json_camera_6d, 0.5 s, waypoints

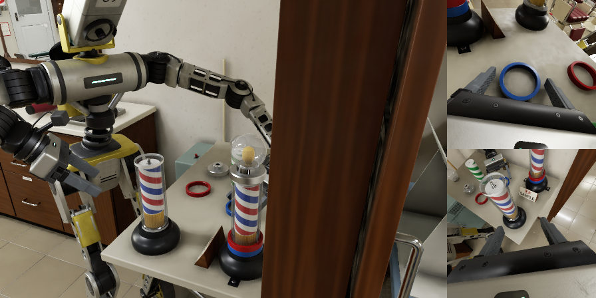R -277 67 721, 66 54 53, 37 38 -85, 76. L 53 166 1024, -70 69 -18, -54 -35 77, 102. Base. Camera 1399, 0 -91 -42
{"right": {"position": [-0.277, 0.067, 0.721], "rotation": [0.658, -0.751, -0.055, 0.366, 0.384, -0.848], "gripper": 0.076}, "left": {"position": [0.053, 0.166, 1.024], "rotation": [-0.467, -0.631, -0.619, -0.539, -0.353, 0.765], "gripper": 0.102}, "base": [0.000, 0.000, 0.000]}

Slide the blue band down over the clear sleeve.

{"right": {"position": [-0.277, 0.067, 0.720], "rotation": [0.658, -0.751, -0.055, 0.367, 0.384, -0.848], "gripper": 0.076}, "left": {"position": [0.052, 0.170, 1.024], "rotation": [-0.468, -0.631, -0.619, -0.539, -0.350, 0.766], "gripper": 0.062}, "base": [0.000, 0.000, 0.000]}
